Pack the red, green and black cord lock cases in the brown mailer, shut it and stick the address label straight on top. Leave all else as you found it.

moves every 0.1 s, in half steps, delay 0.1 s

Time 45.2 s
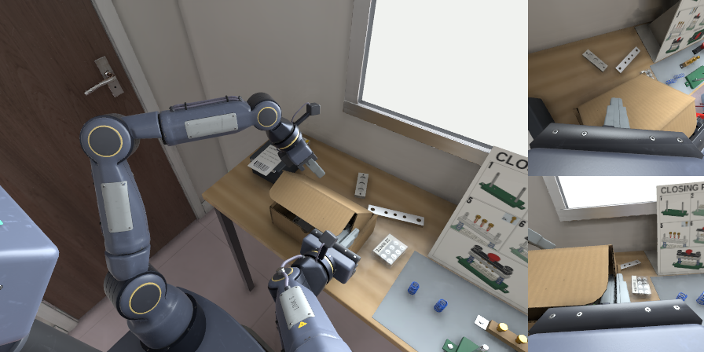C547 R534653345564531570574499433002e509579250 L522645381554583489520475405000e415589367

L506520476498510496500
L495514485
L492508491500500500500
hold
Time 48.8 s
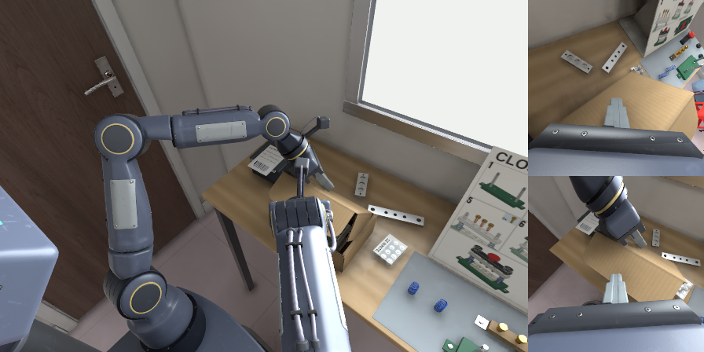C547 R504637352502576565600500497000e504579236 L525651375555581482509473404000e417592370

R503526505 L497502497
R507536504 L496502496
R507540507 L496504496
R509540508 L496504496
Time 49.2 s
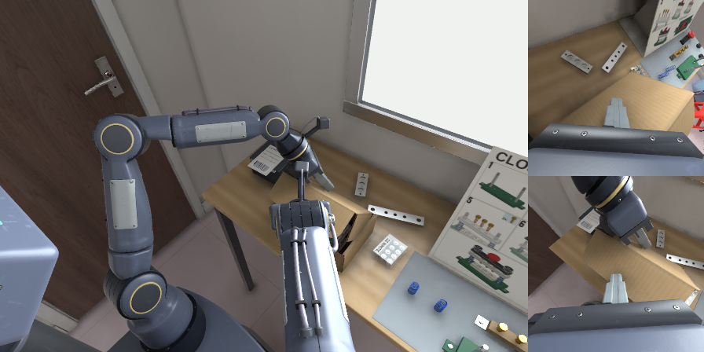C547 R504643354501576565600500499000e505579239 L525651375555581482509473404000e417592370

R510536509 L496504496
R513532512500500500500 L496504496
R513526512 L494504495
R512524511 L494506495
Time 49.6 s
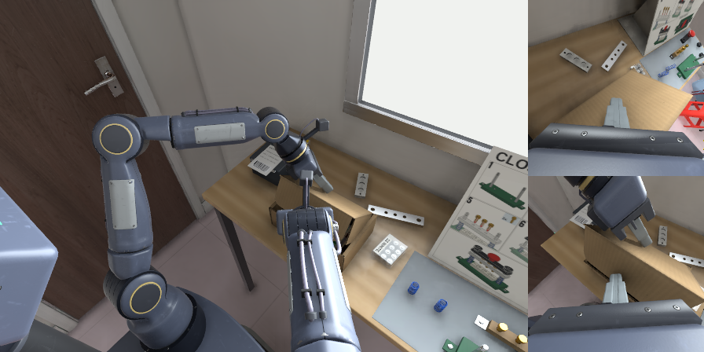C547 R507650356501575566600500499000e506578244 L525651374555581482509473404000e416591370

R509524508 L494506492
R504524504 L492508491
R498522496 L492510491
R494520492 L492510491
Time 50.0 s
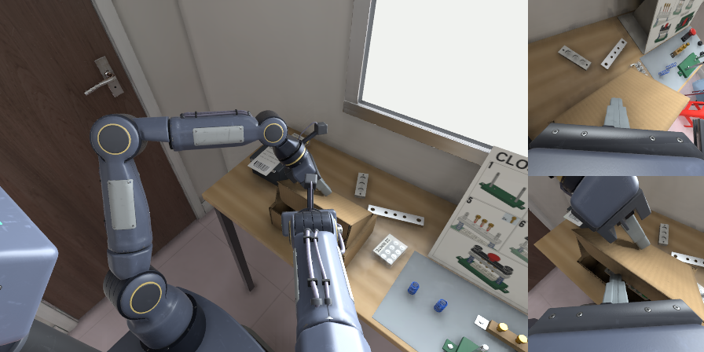C547 R508656358501575566600500499000e507579249 L524653373555581482509473404000e415591370

R492514488 L492510491
R492510482 L492512491
R491502474 L492514491
R494494465 L492516491
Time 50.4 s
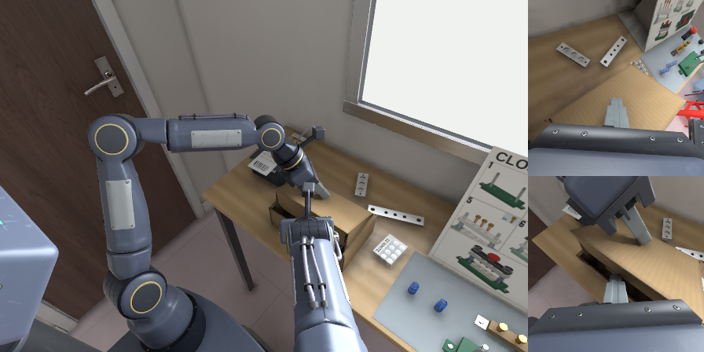C547 R507660356501576565600500499000e507578248 L523655372556581482509473404000e414591369

R498486460 L492518491
R502482459 L493518493
R508480461 L494516495
R516476464 L494516495
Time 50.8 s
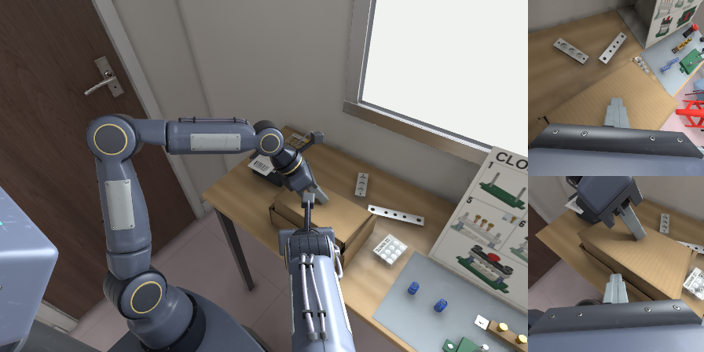C547 R506658348501575566600500499000e505579239 L522658371556581482509473404000e414591369

R522474466 L496516496
R527472467 L496516496
R525472469 L497516497
R524474470 L497514497
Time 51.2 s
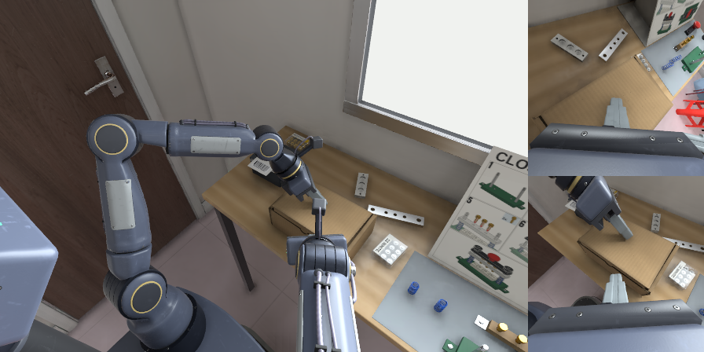C547 R511652341501575566600500499000e503580229 L521661370556581482509473404000e414591370

R520478475 L497510497
R513484482
R507492490 L499504499
hold
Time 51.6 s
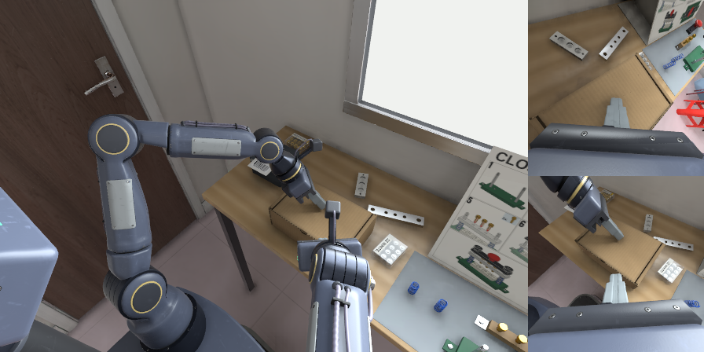C547 R516648335501575566600500499000e500582223 L521662370556581482509473404000e414591370

hold
hold
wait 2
R499498501
hold
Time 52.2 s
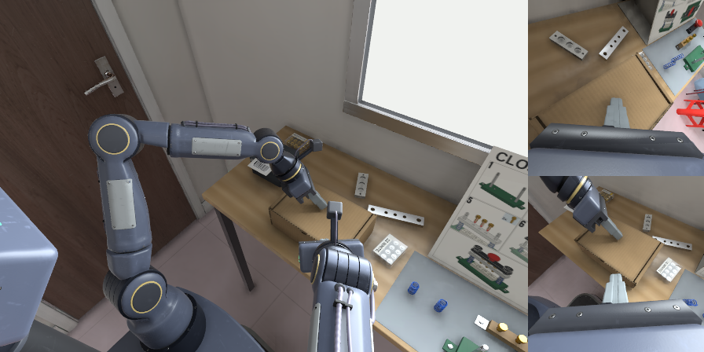C547 R516648335501576565600500499000e500582223 L521662370555581482509473404000e414591370

hold
R506500508500496500500 L497496497
R514502518500492500500 L494490500
R526502531499488499500 L489478506496496496500
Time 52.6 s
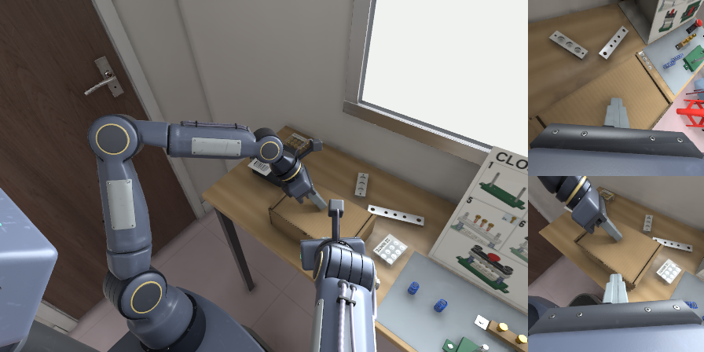C547 R517648337500576565600500501000e501582224 L521662370555582482509473404000e414591370

R535502542499482499500 L479468511491490492532
R544504553497478500500 L464468519485482489500
R551506559497476500500 L451472528478474486500
R552506562497474500500 L440480537472470483500
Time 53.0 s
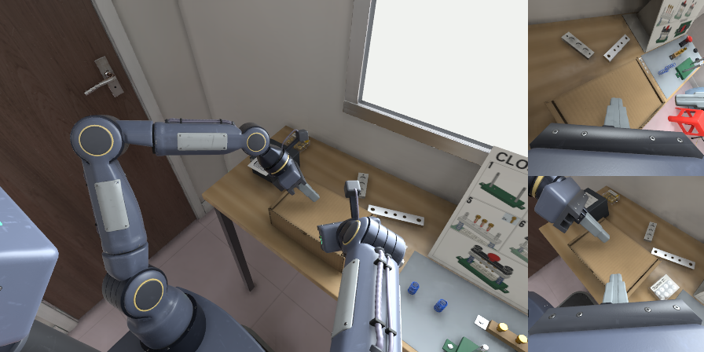C547 R526649347491577563599500515000e505579237 L515656373562576481516464408001e407589368

R550504561499474499500 L434488540469470480500
R547504555499478499500 L433494542468470479500
R541502547499480499500 L430500542466470478500e435506485
R530502532499486499500 L432506543466470478500e441512491
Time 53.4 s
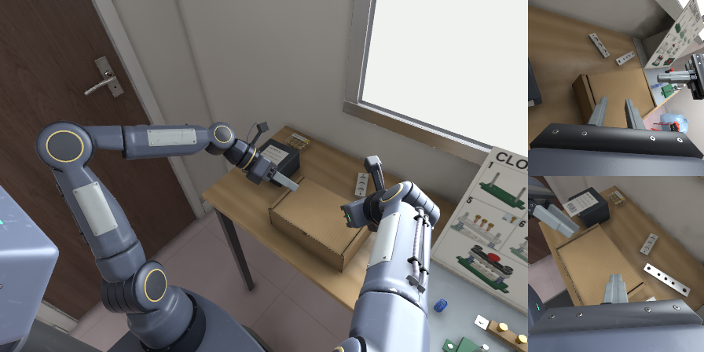C547 R536650360480578559595500533000e514581256 L501654382577562481529441425032e392588363

R521502521499492499500 L429512546465470476500
R508500509501496499500 L430514545465474476500
L430518548463474475500
L433520548463476475500
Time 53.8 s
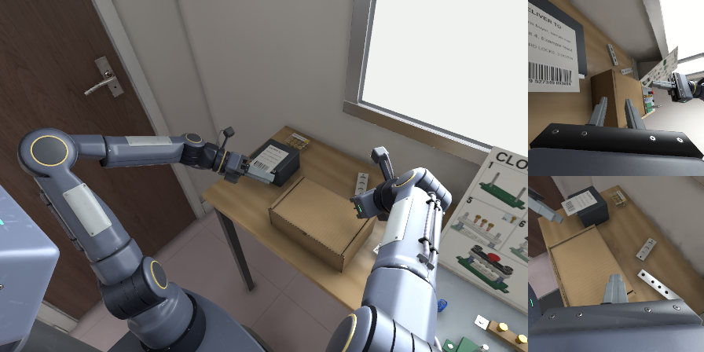C547 R540651364476579557592500539000e518584264 L486657393589542485530419450032e380591361

L435522549463480475500
L436522553462480474500
L441522554462482474500
L446522551463484475500
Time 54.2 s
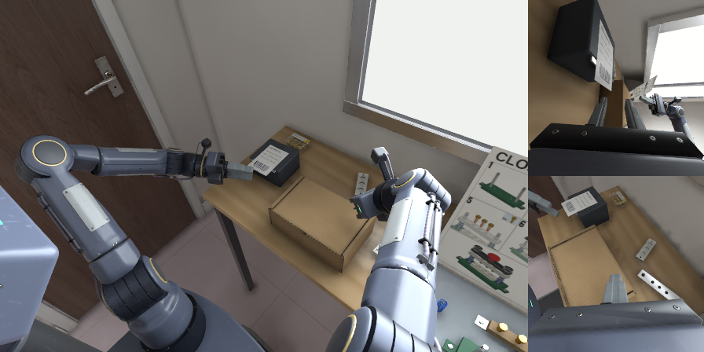C547 R540650364477579557592499539000e518584264 L471662404598520492518404480032e369600366

L453518549468486476500
L465512539476490481500
L479508524485494489500
L489502509493496496500
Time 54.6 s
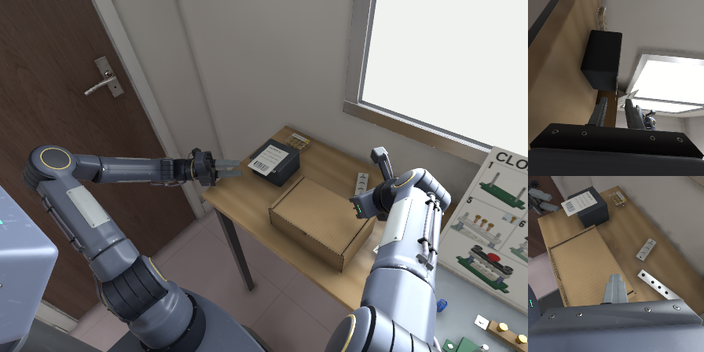C547 R540650364477579557592499538000e518584264 L462665414600504498504400502032e361612372

L496500502
hold
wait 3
R501498496
L503496497
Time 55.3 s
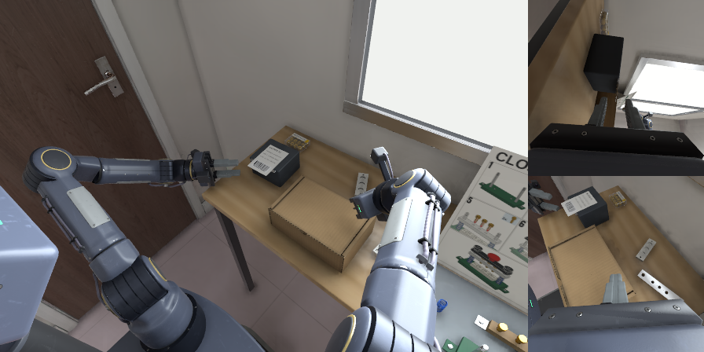C547 R540650364477579557592499538000e518584264 L462666415600503499503400504032e360614373

hold
R501498499
hold
hold
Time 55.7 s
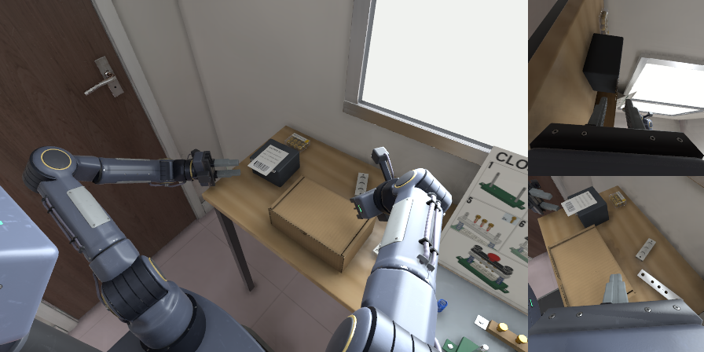C547 R540650364477579557592499538000e518584264 L462666415600503499503400504032e360613373

L508498497
L518498498
L531498498
L540496498
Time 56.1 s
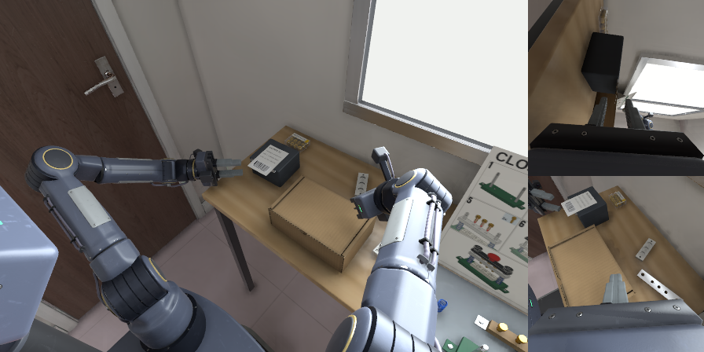C547 R540650364477579557592499538000e518584264 L465666415600503499503400504032e361614374

L538496496
L532498497
L523500499
L515498498
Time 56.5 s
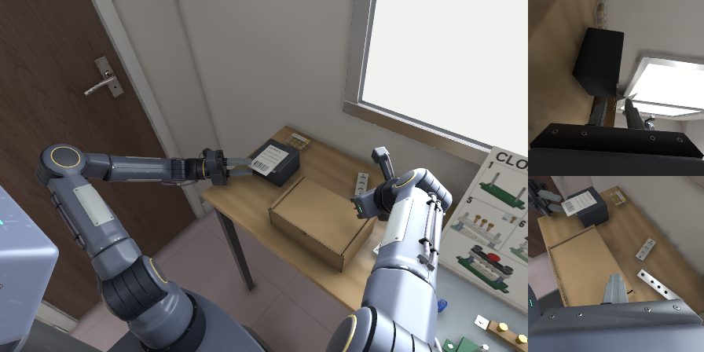C547 R540650364477579557592499538000e518584264 L473665415600503499503400504032e363616378

L507498498
hold
hold
L500498497500500500468
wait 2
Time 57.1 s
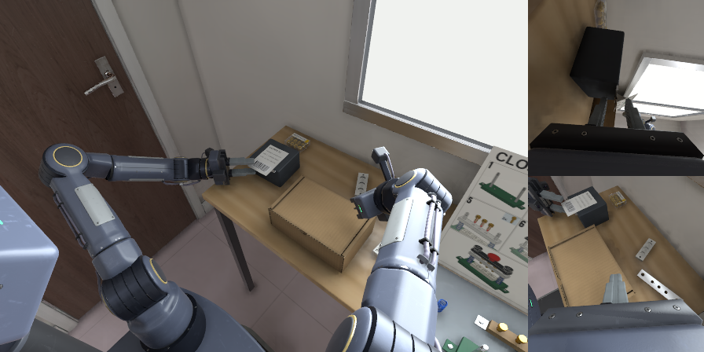C547 R540650364477579557592499538000e518584264 L474665415600503499503400504032e364617379

hold
hold
hold
hold
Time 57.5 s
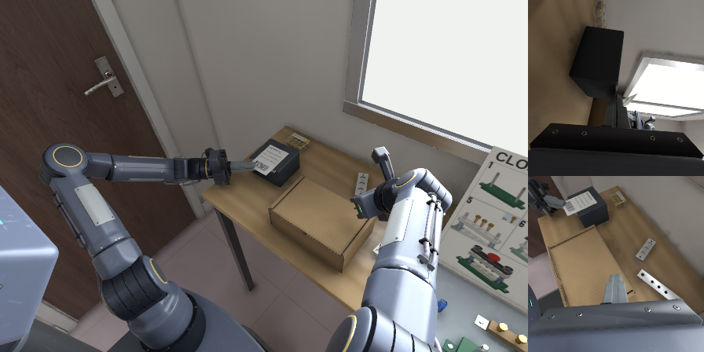C547 R540650364477579557592499538000e518584264 L474665415600503499503400504000e364617379

L500494497
L498486496
L497470495
L497460492e499476480
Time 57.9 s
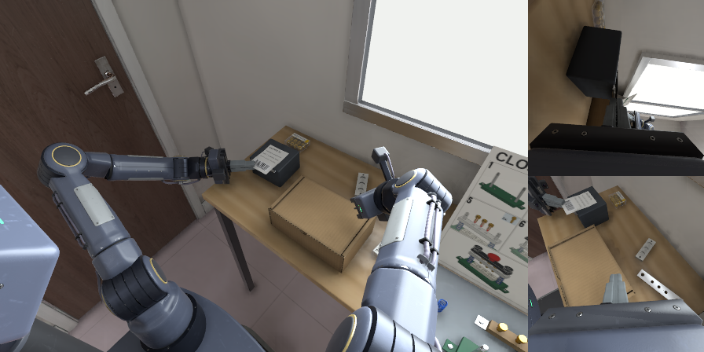C547 R540650364477579557592499538000e518584264 L474664414600503499503400504000e364616378

L502454489
L506454481499500501500
L519458466496500502500
R500498497 L530464452495502503500
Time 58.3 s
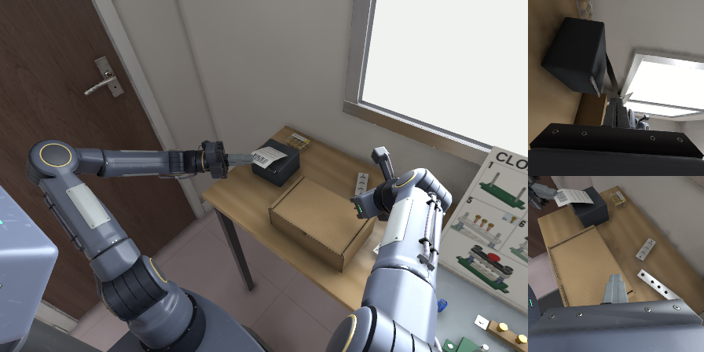C547 R540650364477579557592499538000e518583264 L475654411600504499504400505000e365608372

L539470441493502505500
L549474431495502506500
L555480423493502507500
L555484423491500508500
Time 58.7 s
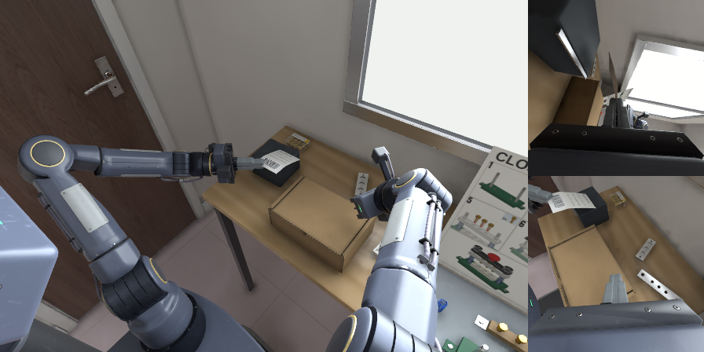C547 R540650364477579557592499538000e518583264 L484648398600508497508401510000e369600367

L554484422491500508500
L554486422493502507500
L555490423493502507500
L554492425491502508500
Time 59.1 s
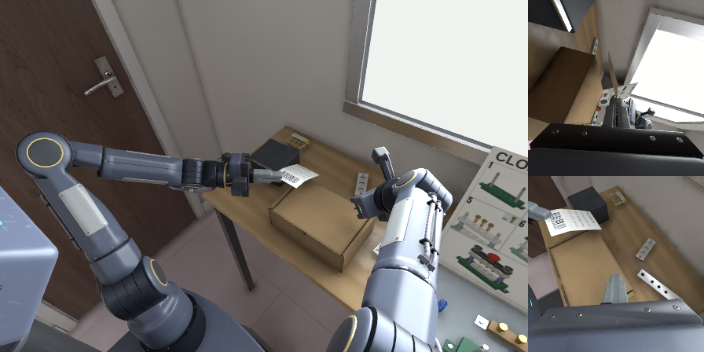C547 R540650364477579557592499538000e518583264 L497645382599513496514402516000e375595364

L546494431491502508500
L541496440495500506500
L530498454496500504500
L518498471497500503500
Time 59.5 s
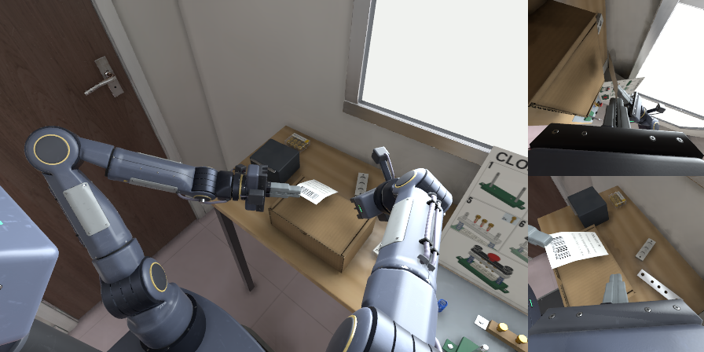C547 R540650364477579557592499538000e518583264 L507645368598518494519404522000e382593366

L508498485
hold
hold
hold
hold
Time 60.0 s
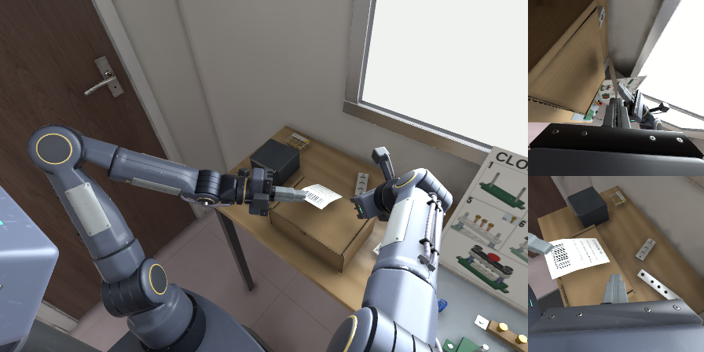C547 R540650364477579557592499538000e518583264 L508645365598519494520405523000e385591365

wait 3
R492500503 L499506499
R485502511 L499516499
R476506518 L497528497
R468508527 L497536495
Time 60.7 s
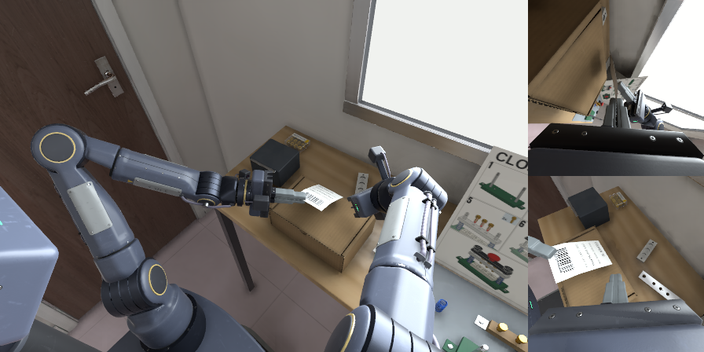C547 R539651366477579557592499538000e518583264 L508647365598519494520405523000e386592366

R461508532 L495536493e512518529
R462510530 L493532493e507516525
R465514527 L491528492499500501500
R472518523 L494522492
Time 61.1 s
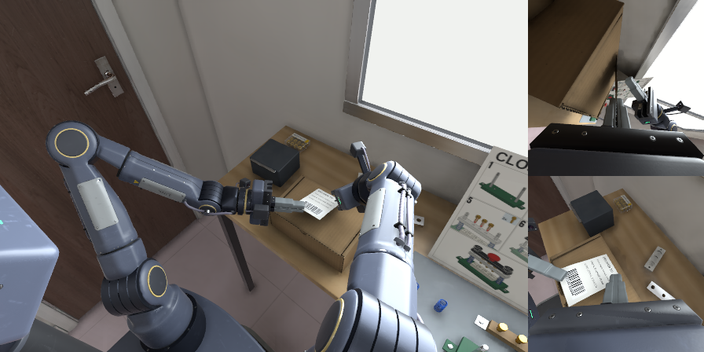C547 R531653372477579557592499538000e517584269 L507655364598519494520405523000e388595372

R481524515 L495518493
R489530506500500500500 L497510495
R494530500
R499524499e501504511
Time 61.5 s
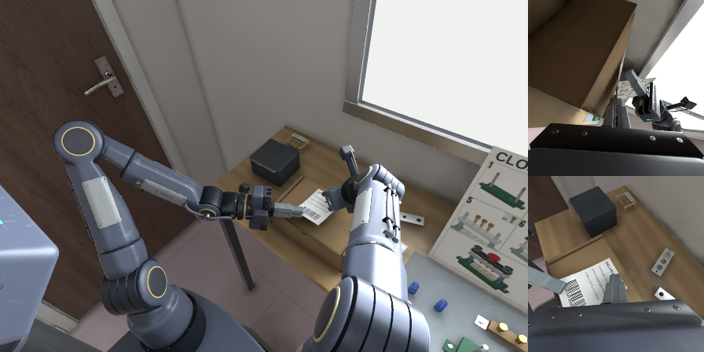C547 R527659376477579557592500539000e517585272 L507658363598519494520405523000e390596374

R500516497
R499510499 L499498499500500500514
hold
hold
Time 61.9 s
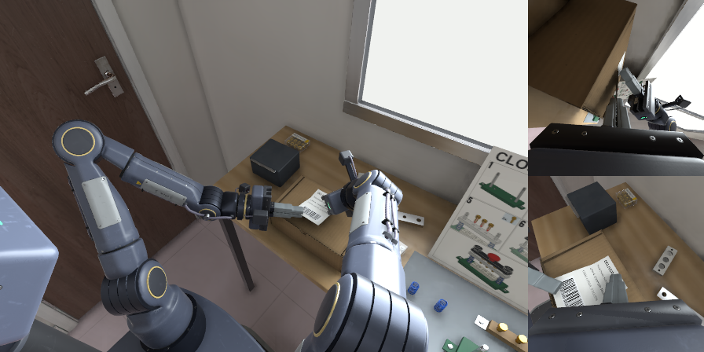C547 R527662376477579557592499538000e517585274 L507658363598520494520405523002e390596373

hold
L497500497
L488498492
L478496488
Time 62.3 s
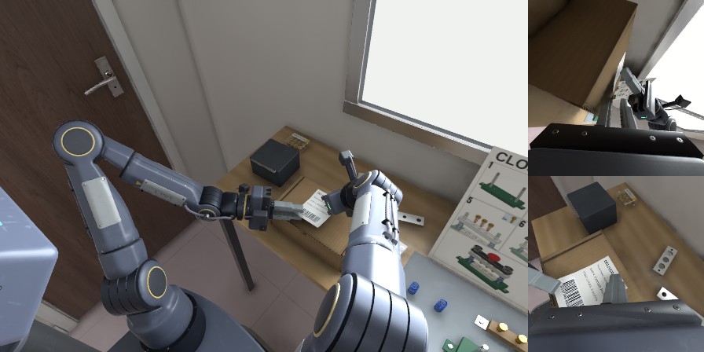C547 R527662376477579557592499538000e517585274 L506658363598519494520405523014e390596374

L468492485501502501500
L464488484503504503486
L472476486508508509500
L488470492511512518500e478466432
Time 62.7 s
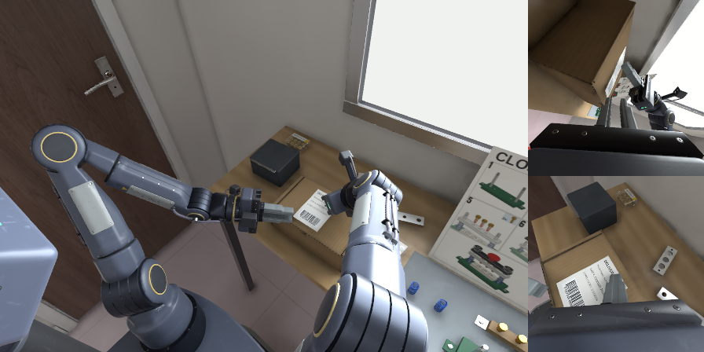C547 R527662376477579557592499538000e517585274 L499656360597521492523405521013e385592366

L507480504514516523500e492482464
L522492517514516526500e514490494
L531500522514516526500e533492505
L535504524516516525500e545494513
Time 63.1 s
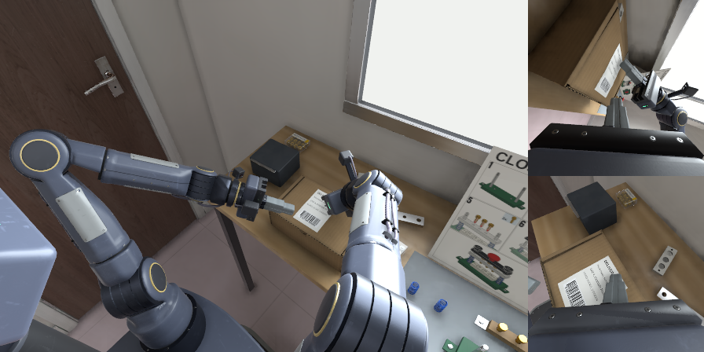C547 R527662376477579557592499538000e517585274 L502653362591539485541409508000e384587357

L535510526516516525500
L540512530516516527500
L540512533517516529500
L537512531517516526500
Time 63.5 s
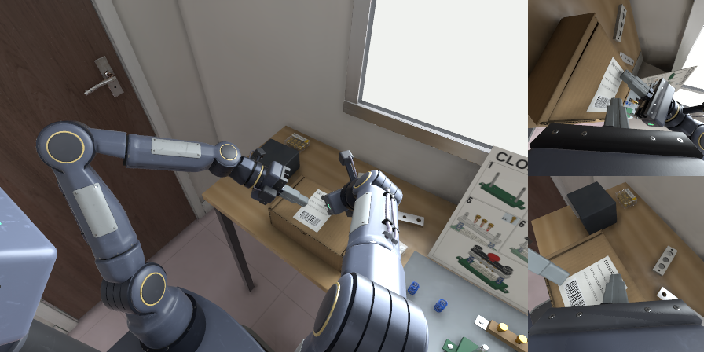C547 R527662376477579557592499538000e517585274 L511655369579558480557419492000e395586361

L533516529515514522500
L528524525509508514500
L519526517505504507500
L508522509
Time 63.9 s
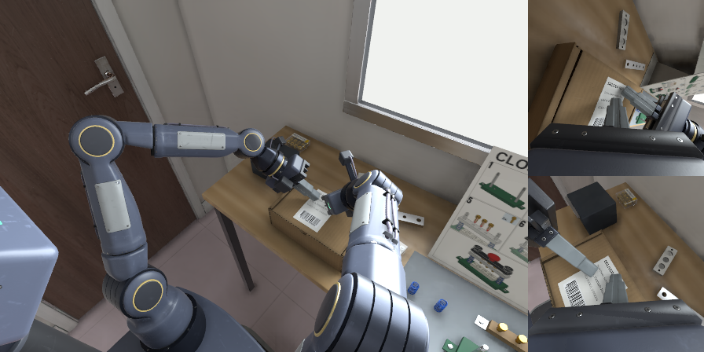C547 R527662376477579557592499538000e517585274 L518660375569570479567428480000e407588366

L499516499
L489510488
L480504477
L473506468
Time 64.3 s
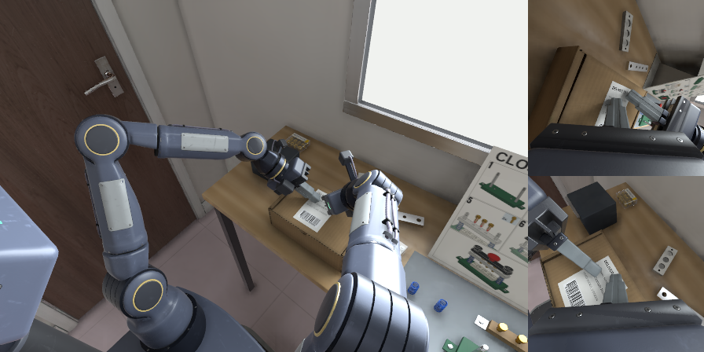C547 R527662376477579557592499538000e517585274 L517662375569570480566428479000e408589368

L468506464
L467506462
L467506462
L470506462
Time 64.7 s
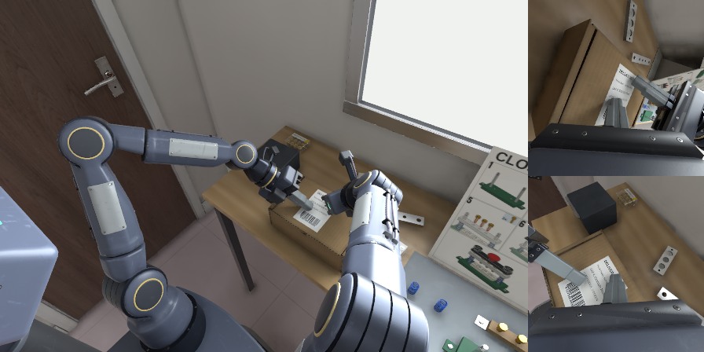C547 R527662376477579557592499538000e517585274 L511662369569569480566428479000e403587364

L471504466
L476504470
L483504480
hold
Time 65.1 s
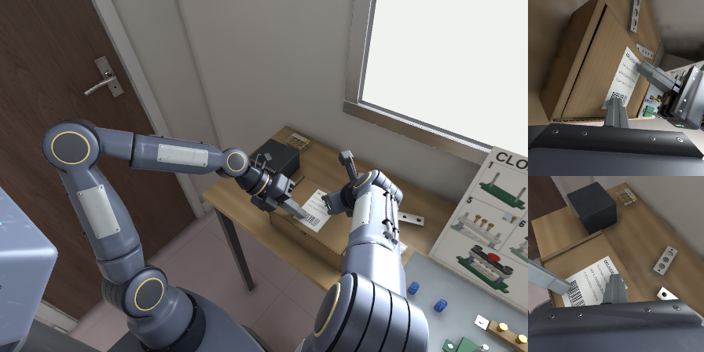C547 R527662376477579557592499538000e517585274 L507663363569570480566428479000e399585359

hold
hold
R501496496 L494494495
R503488494 L491484498
R505470486 L486468504
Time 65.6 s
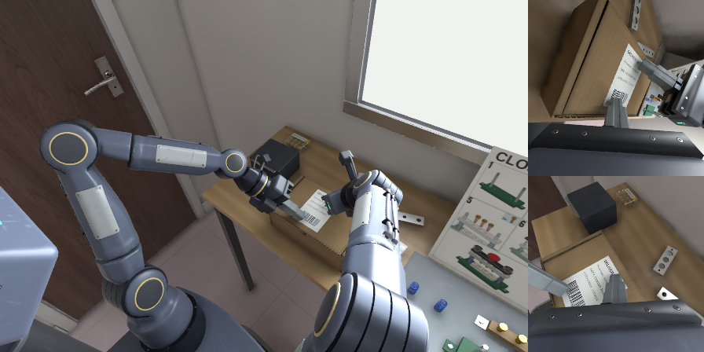C547 R527662375477579557592500539000e517585274 L506662363568570479567428479000e398584358

R508454473500500500540 L476456508500500500540
R516442455500500500540 L461448516500500500540
R524438441500500500540 L445440526500500500540
R529440429500500500540 L437438532500500500540
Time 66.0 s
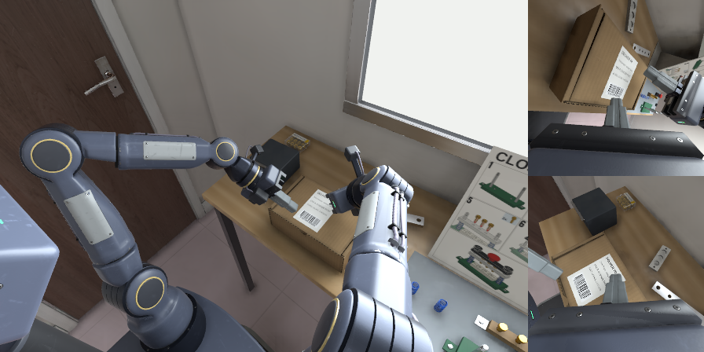C547 R529653370477579557592500538000e515583267 L501654365568570479567429479000e393582351

R533440425500500500540 L432440533500500500540
R529446432500500500540 L436446529500500500540
R525452439500500500540 L443452527500500500540
R516466455500498500540 L459466519499500501534
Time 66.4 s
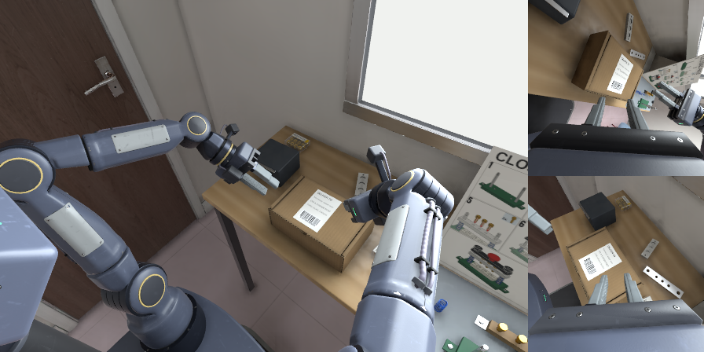C547 R536640355477579557592499538036e512580253 L487641372569570479567428479046e386580338

R511478470500498500530 L472480513
R505490486 L486490506
hold
hold
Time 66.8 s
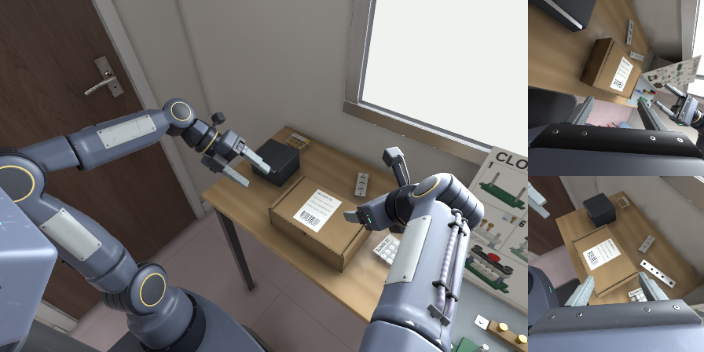C547 R539635348476579557592499539080e511580248 L480636375568570479567429480080e385579334

hold
R499498499
hold
L500500497
R497498500
L499500499
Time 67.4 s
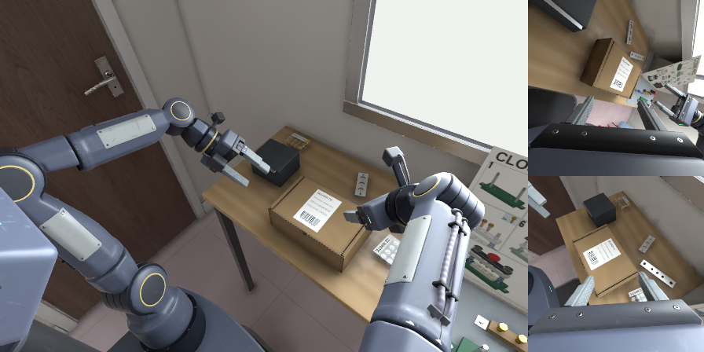C547 R539635348476579557592499539080e511580248 L480636375568570479567429480080e385579334

hold
hold
hold
hold
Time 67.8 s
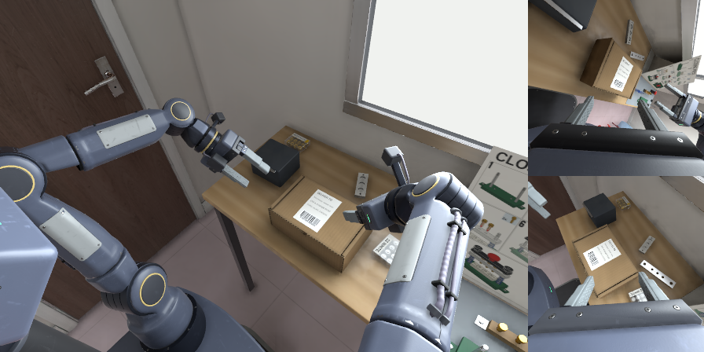C547 R539635348476579557592499539080e511580248 L480636375568570479567429480080e385579334

hold
hold
hold
hold
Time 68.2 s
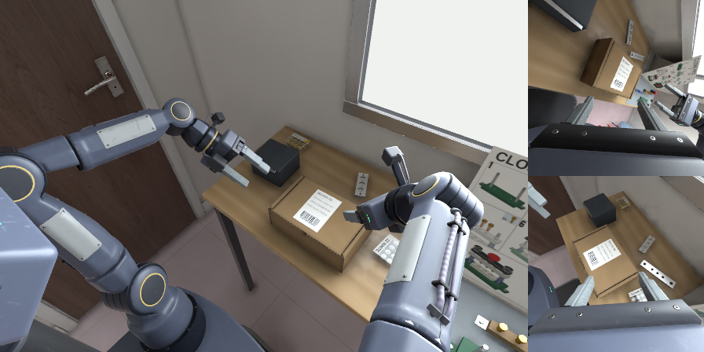C547 R539635348476579557592499539080e511580248 L480636375568570479567429480080e385579334

done
